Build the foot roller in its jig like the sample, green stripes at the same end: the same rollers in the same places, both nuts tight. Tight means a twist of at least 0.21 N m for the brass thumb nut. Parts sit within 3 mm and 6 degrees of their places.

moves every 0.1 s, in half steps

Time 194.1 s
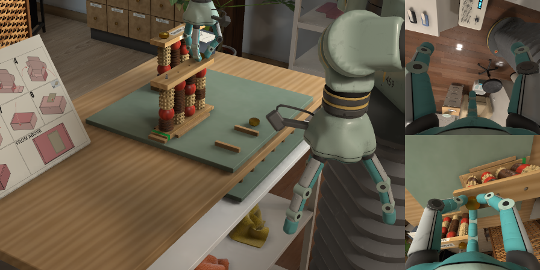C528 R504660658500600500403500477021t500482645i517507646m485510645e571606681 L547630441500600500482500598142t500582647i571459647m429459647e613559416

hold
Ri471489482m522482484
hold
hold
hold
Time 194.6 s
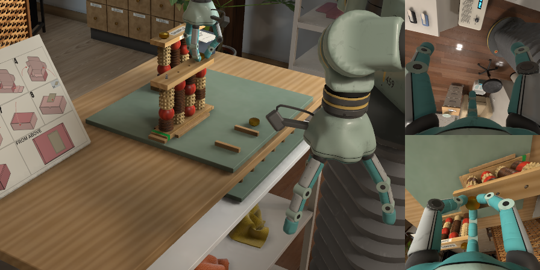C528 R504660658500600500402500481021t500482645i517508646m485510645e571606681 L547630441500600500482500598142t500582647i571459647m429459647e613559416

Ri471490482m521481484
R501492497
hold
hold
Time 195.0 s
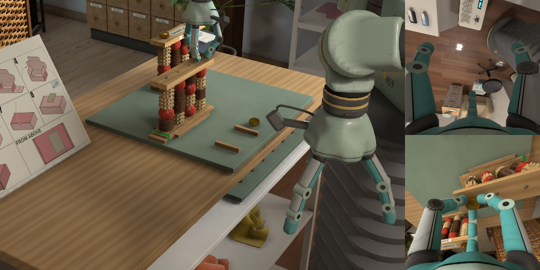C528 R504659658500600500402500481021t500482645i517508646m484510645e571606681 L547630441500600500482500598142t500582647i571459647m429459647e613559416

hold
R503492496500508500500
R504492498500516500500
R504492498500522500500
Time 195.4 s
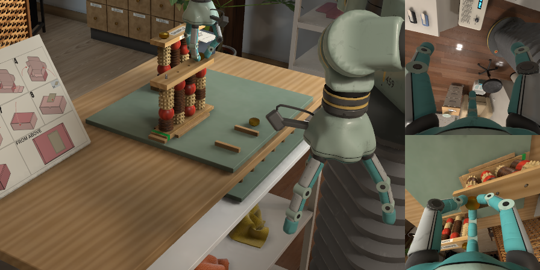C528 R504659658500600500401500484021t500482645i517508646m484510645e571606681 L547630441500600500482500598142t500582647i571459647m429459647e613559415

R504492498500524500500
R504492498500524500500
R504492498500524500500
R502492499500518500500i471490482m521481484
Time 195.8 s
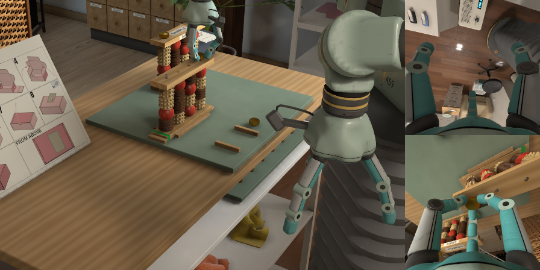C528 R504659658500600499400500497021t500482645i517508646m484510645e571606681 L547630441500600500482500598142t500582647i571459647m429459647e613559416

hold
hold
hold
hold
R504494498501498502500t500510495i484494492m512490493
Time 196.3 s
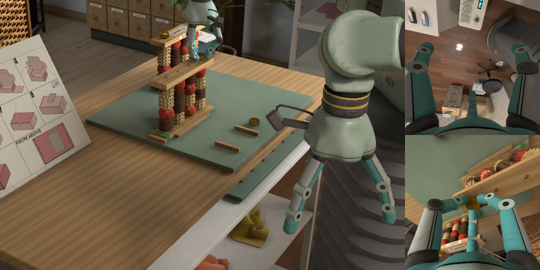C528 R504659658500600499400500500021t500482645i517508646m484510645e571606681 L547630441500600500482500598142t500582647i571459647m429459647e613559415

R504494498501488502500t500499500i499500500m501500500
R504494498501452502500t500499500i501501500m499501500e496490497 Le494502501
R504494498500410500500t500498500i502502500m498501500
R504496498500376500500t500498499i502502499m497502499
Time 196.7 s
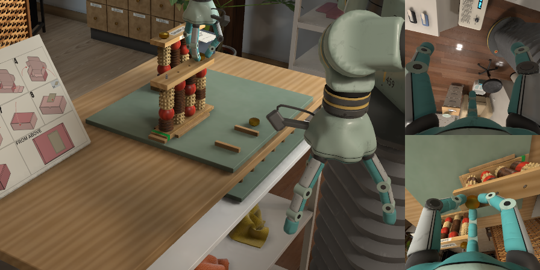C528 R504659658500600500402499480026t500479646i519509646m483511646e571606681 L548630441500600500482500598142t500582647i571459647m429459647e613559415

R502498499500358500500t500498500m497501500
R502498499500352500500m498501500
R502498499501348502500i502502500m498501500
R504496498501348502500t500498501i502502501m497501501
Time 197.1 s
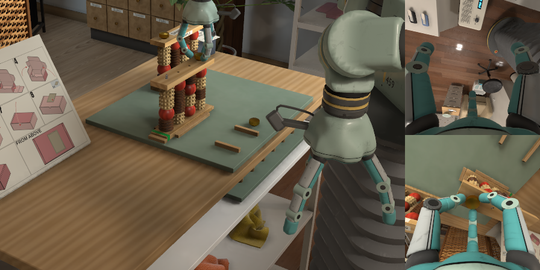C528 R504659658500600500451500413032t500477646i521511646m480512646e571605681 L547630441500600500482500598142t500582647i571459647m429459647e613559415

R504496498501348502500t500497501i502502501
R504496498500348500500
R502498499500348500500i501501500
R502498499500348500500e496490496
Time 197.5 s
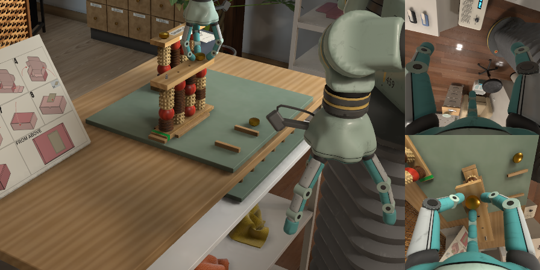C528 R504659658500600500529500404036t500474646i523513646m478513646e571605681 L548630441500600500482500598142t500582647i571459647m429459647e613559415

R502498499501356502500m499500500
R502496499501394502500
R504496498500436500500
R504496498500472500500
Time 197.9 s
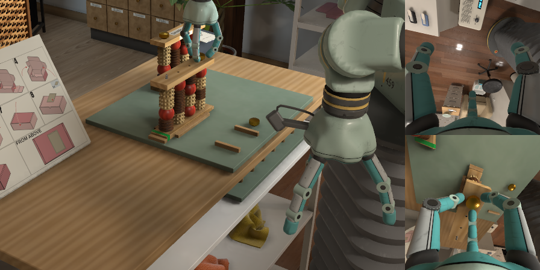C528 R504659657500600500574500433037t500474646i523513646m477513647e571604681 L547630441500600500482500598142t500582647i571459647m429459647e613559415

hold
hold
hold
Rt500504500i497499500m504498500
R503498501500502500500t500512500i490495500m510494500
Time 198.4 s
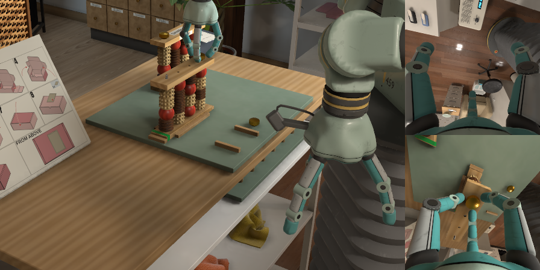C528 R504659657500600500577500436035t500475646i522513646m478513647e571604681 L547630441500600500482500598142t500582647i571459647m429459647e613559415

R503498501500504500500t500511500
Rt500505498i493496497m508496497
R504498498500504500500t500511494i485491491m515492491
R502498499500506500500t500518489i477486484m523487484
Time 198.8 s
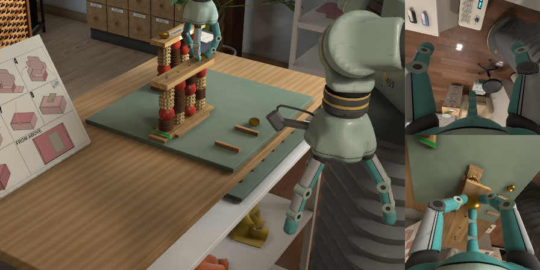C528 R504659658500600500576500435023t500481647i517511647m483509647e571604681 L548630441500600500482500598142t500582647i571459647m429459647e613559415

R502496499500520500500m523487484
R502496499500534500500t500518490i477486485
R502494499500548500500m523487484
R502494499500554500500
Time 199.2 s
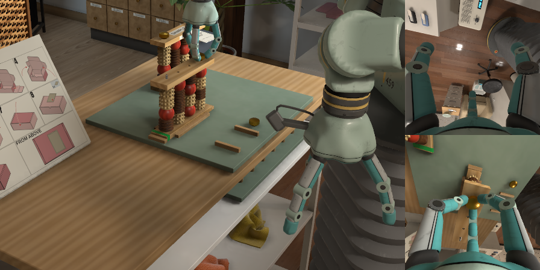C528 R504659657500600500566500425021t500482646i518508646m485510645e571604681 L547630441500600500482500598142t500582647i571459647m429459647e613559416

R504494498500556500500t500519489i474487483m523484484
R504494500500556500500t500520489i472488482m522482483
R504494500500556500500i471490482
R504494500500554500500i470491482m520479484
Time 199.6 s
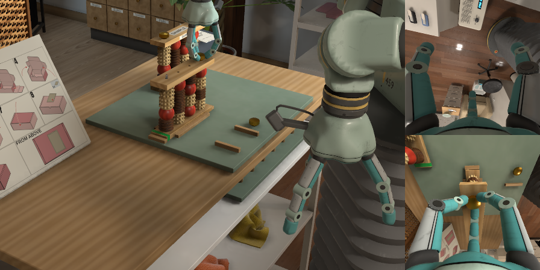C528 R504659658500600500541500409021t500482645i520505646m488513645e571604681 L547630441500600500482500598142t500582647i571459647m429459647e613559415

R504494498500546500500i469493482m518478484
R504494498500536500500
R504496498500488500500i468495482m517476484
hold
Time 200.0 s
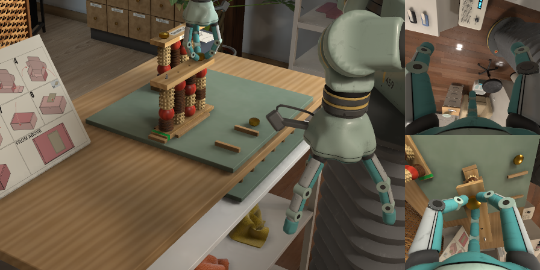C528 R504659658500600500524500403021t500482645i519505645m488514645e571605681 L547630441500600500482500598142t500582647i571459647m429459647e613559415

Ri468496482m517474483
hold
Rt501520489i468495482m517474483
Rt500510495i484495492m511488492
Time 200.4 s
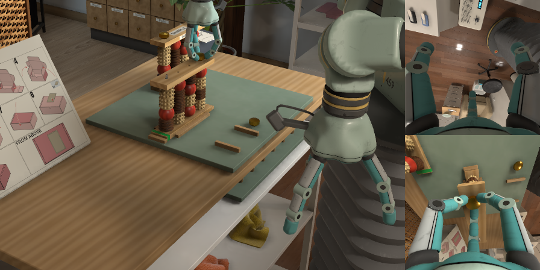C528 R504659658500600500534500406021t500482645i519506645m487512645e571605681 L547630441500600500482500598142t500582647i571459647m429459647e613559415

Rt500501500i500499500m501500500
Rt500499500i501501500m499501500
Rt500498500i502502500m498501500
Rt500497500i502503500m497501500
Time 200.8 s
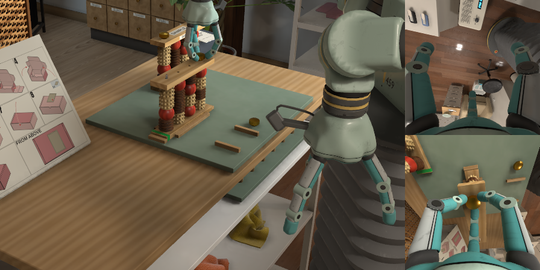C528 R504659658500600500534500406025t500480646i521506646m486514646e570605681 L547630441500600500482500598142t500582647i571459647m429459647e613559415

Rt500492500i505506500m491503500
Rt500490500i507507500m489503500
Ri505506501m490502501
Rm494500501
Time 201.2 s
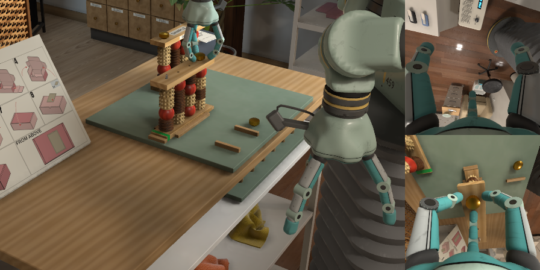C528 R504659657500600500533500406044t500470646i527513646m476516646e570605681 L548630441500600500482500598142t500582647i571459647m429459647e613559415

Ri500502501
R502494499
R502492499t500499501i500501500m499500500
R504478498
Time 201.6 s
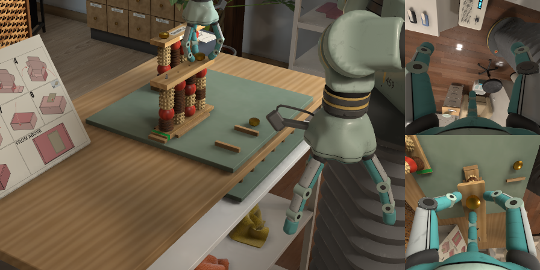C528 R504659658500600500533500406047t500469646i528515647m473516647e570604681 L547630441500600500482500598142t500582647i571459647m429459647e613559415

R505458497500498500500
R514446493501488502500
R530444487500476500500
R542458481500462500500
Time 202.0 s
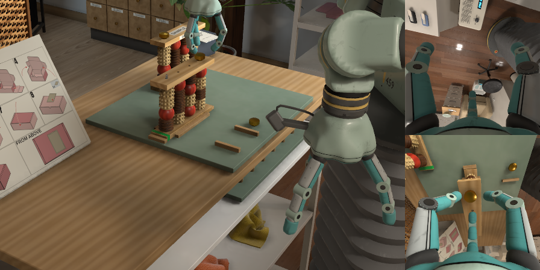C528 R506652657500600500540500408048t500468647i528516647m472516647e571603681 L547630441500600500482500598142t500582647i571459647m429459647e613559415

R552476479500456500500
R555494475500452500500
R557508476500450500500
R556516474500450500500
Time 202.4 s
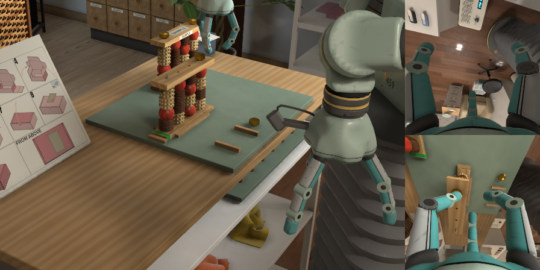C528 R513650653500600500559500419048t500468647i528516647m472516647e576604683 L548630441500600500482500598142t500582647i571459647m429459647e613559415

R556524474500450500500
R556530474500450500500
R556534474500450500500
R556538474500450500500
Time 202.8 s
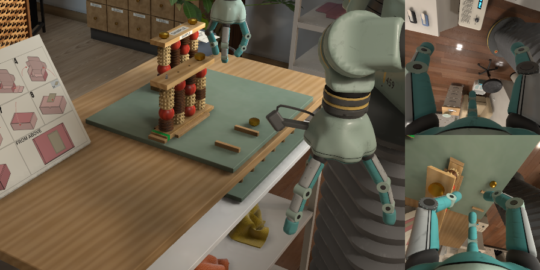C528 R521655650500600500578500438048t500468647i528516647m472516647e582607685 L547630441500600500482500598142t500582647i571459647m429459647e613559416

R556542474500450500500
R557548476500450500500
R557554476500450500500
R555562477498450501500
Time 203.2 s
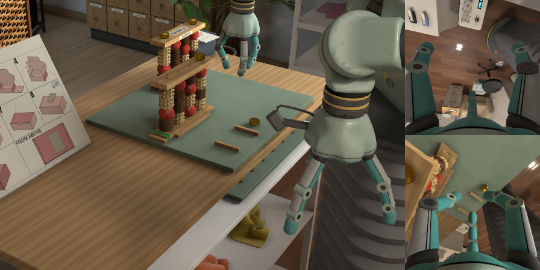C528 R531664646500600501593500464048t500468647i528516647m472516647e587610687 L548630440500600500482500598142t500582647i571459647m429459647e613559416

R555570475498452501500
R555582475500452500500
R555596475500452500500
R547606479500458500500
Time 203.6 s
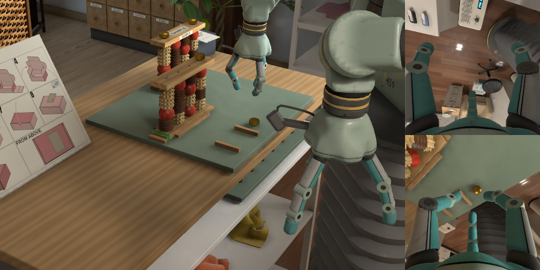C528 R539677642500600501599500490048t500468647i528516647m472516647e592612688 L548630440500600500482500598142t500582647i571459647m429459647e613559416

R538606483500468500500
R526590489498480501500
R514568493
R507542496
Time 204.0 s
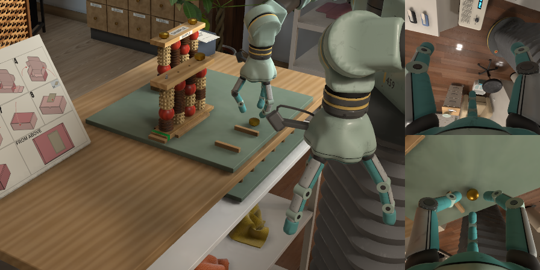C528 R542690640500600500600500501048t500468647i528516647m472516647e592612687 L547630440500600500482500598142t500582647i571459647m429459647e613559416

R504522500
R503508501500500500500
hold
hold
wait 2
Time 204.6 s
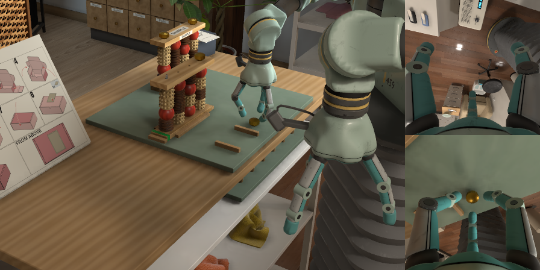C528 R543693640500600500600500501048t500468647i528516647m472516647e591613687 L548630440500600500482500598142t500582647i571459647m429459647e613559416

R502498499
R500500500
hold
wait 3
R502518499500502500500t500509500i492496500m507496500
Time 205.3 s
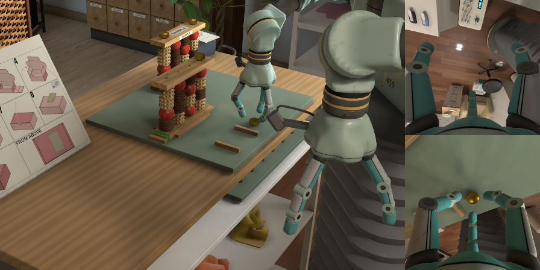C528 R542694640500600500600500501048t500468647i528516647m472516647e590613687 L547630440500600500482500598142t500582647i571459647m429459647e613559416

R503534496t500513500i489494500m510494500
R503536496t500512500i490494500m510494500
R503526496t500507498i492495497m508495497
Rt500513494i483490491m516490492
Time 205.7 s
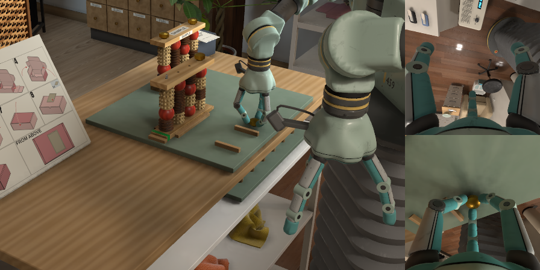C528 R542698640500600500600500501025t500481647i518510647m482510646e588613687 L547630440500600500482500598142t500582647i571459647m429459647e613559416

Rt500506496i491495495m508496496
Rt500506497i491495496
Rt500510496i487492494m512494495
R502498499t500514494i481489490m517491491
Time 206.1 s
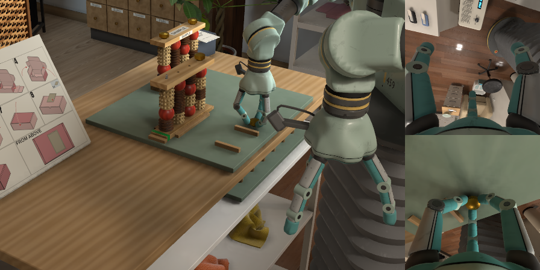C528 R542699640500600500600500500022t500482646i517510646m484509645e588613687 L548630440500600500482500598142t500582647i571459647m429459647e613559416

R500490500t500515493i480489489m518490490
R499470498502498499500i481489489m517490490
R493446499500492500500t500511495i485491492m514492493
R479422495500478500500t500509496i488493494m510494495
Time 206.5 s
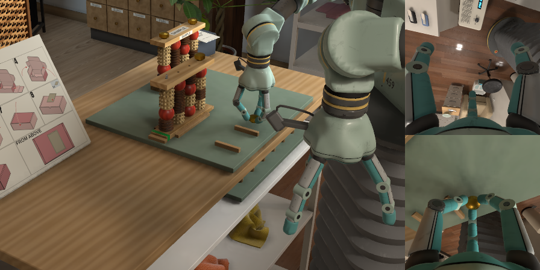C528 R542696640500600500600500501022t500482646i517509646m484509645e588613687 L547630441500600500482500598142t500582647i571459647m429459647e613559416

R464410491500464500500t500508496
R453410486500454500500t500510496i487492493m512493494
R445416485500448500500t500512495i485491492m514493493
R445426483500446500500t500513494i483490491m516492492
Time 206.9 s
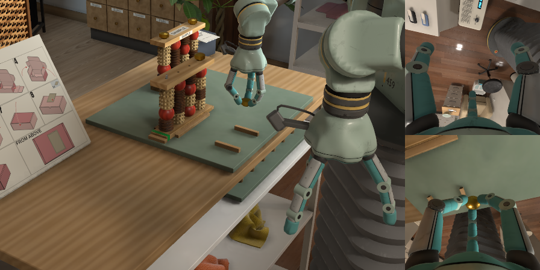C528 R534681638500600500597500526022t500482646i517509646m484509645e585611686 L548630440500600500482500598142t500582647i571459647m429459647e613559416

R443432484500446500500
R445438485500446500500i484491491
R445442485500448500500t500512494m515492492
R445446485500448500500
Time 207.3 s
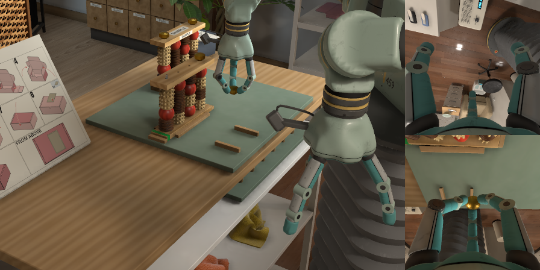C528 R526673636500600500587500549022t500482646i517509646m484509645e578609684 L547630440500600500482500598142t500582647i571459647m429459647e613559416

R445448485500446500500
R445450483500446500500e445474476
R443450484500446500500e445468474
R444452486500446500500e446468473
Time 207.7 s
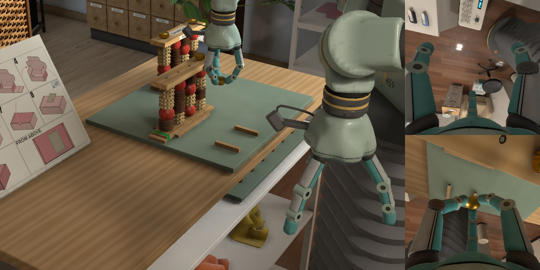C528 R516665633500600500567500574022t500482646i517509646m484509645e570606681 L547630440500600500482500598142t500582647i571459647m429459647e613559416

R444454486500446500500
R445458485500446500500
R445458485501448502500
R445460485501448502500
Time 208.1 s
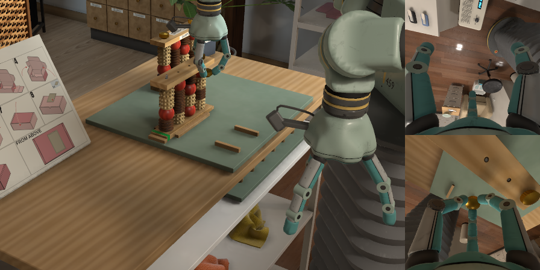C528 R507659631500600500543499590022t500482646i517509646m484509645e562601676 L547630440500600500482500598142t500582647i571459647m429459647e613559416

R444462486499448503500
R445464485500446500500
R445468485500446500500
R445470485500446500500
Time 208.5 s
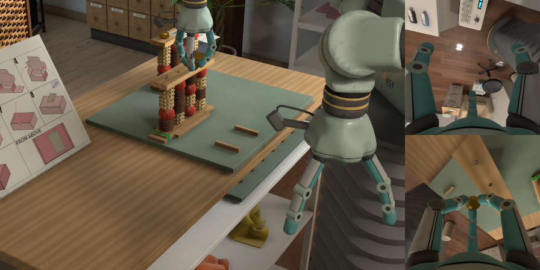C528 R499654628500600500516500599022t500482646i517509646m484509645e556597672 L547630440500600500482500598142t500582647i571459647m429459647e613559416

R445472485500446500500
R444476486500446500500
R445482485500446500500
R445496485499448503500
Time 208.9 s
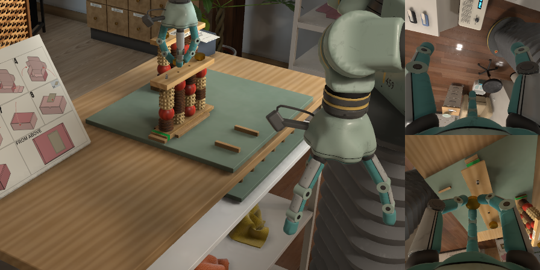C528 R491651626501600500491500600022t500482646i517509646m484509645e549594666 L547630440500600500482500598142t500582647i571459647m429459647e613559416

R449508487499452503500
R462520490501464502500
R477524494500476500500
R492520497
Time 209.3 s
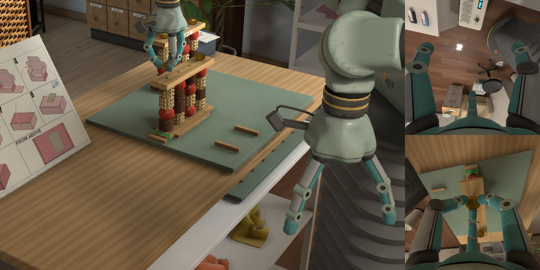C528 R483654624500600500469500595022t500482646i517509646m484509645e544593661 L547630440500600500482500598142t500582647i571459647m429459647e613559416

Rt500510496i486492493m512493494
Rt500508497i489494495m509494496
hold
hold
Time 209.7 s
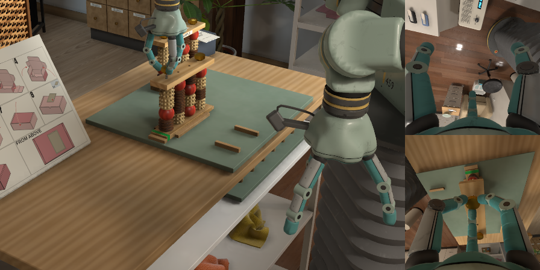C528 R483655624500600500467500595022t500481646i517510646m483509646e544594661 L548630440500600500482500598142t500582647i571459647m429459647e613559415

Rt500508496i490494495m509495495
R502500499
R503504501t500507497i491494496
R503508501
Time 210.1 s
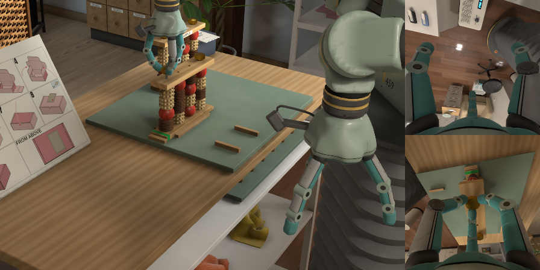C528 R483656624500600500468500595023t500481646i517510646m483509645e544595661 L547630440500600500482500598142t500582647i571459647m429459647e613559415

R503510501t500508496i489493494m510495495
R503510501
R502510499
R504510498t500509496m510494495
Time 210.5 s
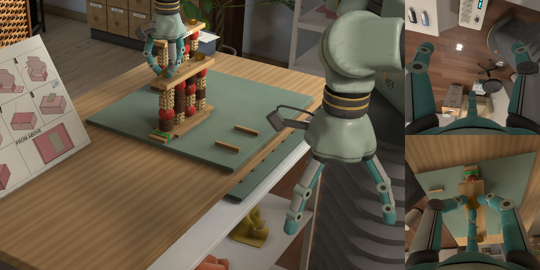C528 R483658625500600500468500595022t500481646i517509646m483509645e544595661 L547630440500600500482500598142t500582647i571459647m429459647e613559416

R504508498t500510496i487493494m511494495
R502508499
R502496499t500512495i484491492m515491492
Rt500513494i484490491m516491491
hold
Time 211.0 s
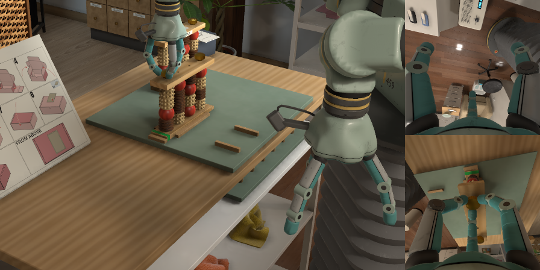C528 R483658625500600500468500595022t500482646i517510646m483509645e544596661 L548630440500600500482500598142t500582647i571459647m429459647e613559416

Rt500512494
hold
hold
R502498499498532501500t500510496i487492494m513493494
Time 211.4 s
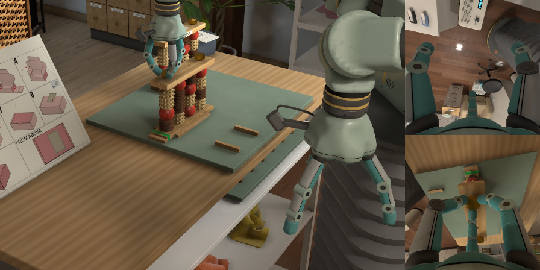C528 R483658625500600500468500595022t500482646i517510646m483509645e544596661 L547630440500600500482500598142t500582647i571459647m429459647e613559416

R502498499500568500500t500509496i488492494m512493494
R502498499500606500500m511493494
R502498499500630500500t500508496i488493494
R502498499500642500500
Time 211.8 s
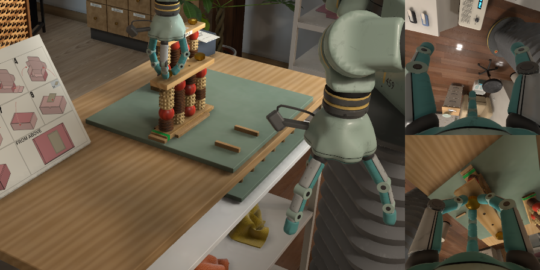C528 R483658625500600500521500598022t500482646i517509646m484510645e544597662 L548630440500600500482500598142t500582647i571459647m429459647e613559416

R502498499500648500500t500510496i486492493m512492494
R501498497500650500500t500512495i484491492m514491493
R502498499500652500500t500510496i486492493m513492494
R502498499500652500500t500509496i487493493m511492494
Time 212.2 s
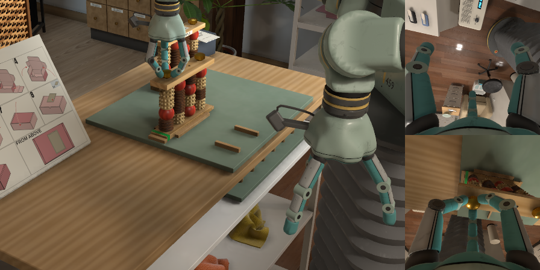C528 R483658624500600500584500554022t500482646i517509646m484510645e543600662 L548630440500600500482500598142t500582647i571459647m429459647e613559416

R502498499500652500500t500510495i485492492m513491493
R500498500500652500500t500511495i484492492
R500498500500652500500t500509496i486493493m511492494
R500498500500652500500t500510495i484492492m512491493
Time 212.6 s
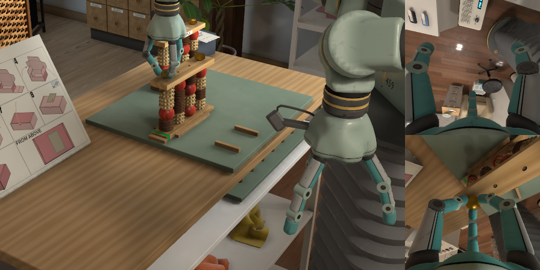C528 R483658625500600500597500476022t500482646i518509646m484510645e543602662 L548630440500600500482500598142t500582647i571459647m429459647e613559416

R502498499500652500500t500511495m513491493
R502498499500652500500
R502498499500652500500
R502498499500652500500
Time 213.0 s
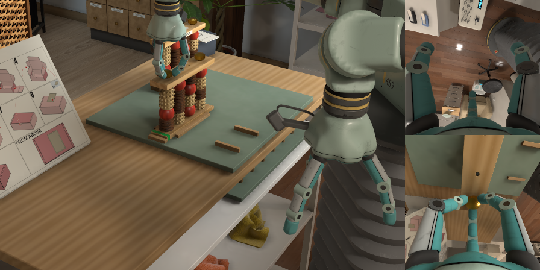C528 R483658625500600500550500413022t500482646i518509646m484510645e543605662 L547630441500600500482500598142t500582647i571459647m429459647e613559416

R503498501500652500500
R503498501500652500500
R502498499500652500500
R502498499500652500500
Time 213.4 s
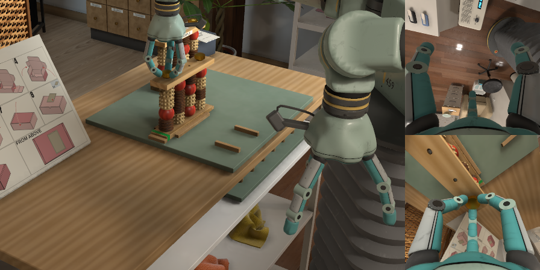C528 R483658625500600500472500404022t500482646i518509646m484509645e543608662 L548630440500600500482500598142t500582647i571459647m429459647e613559416

R502498499500652500500t501509496i486494494m509492495
R502498499500652500500t501510495i485494493m511492494
R502498499500646500500t501511495i484493492
R502498499500608500500t501510496i487495494m510493495
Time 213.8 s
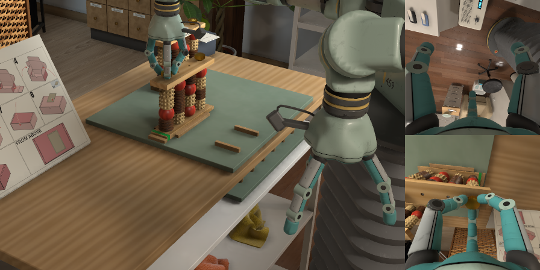C528 R483658625500600500412500452022t500481646i517509646m484509645e542612661 L548630440500600500482500598142t500582647i571459647m429459647e613559416

R503498501498564501500t501512495i485493493m512492494
Rt501512494i484493492m513492493
Rt501512494i485493492
Rt501510495i488494494m510494494
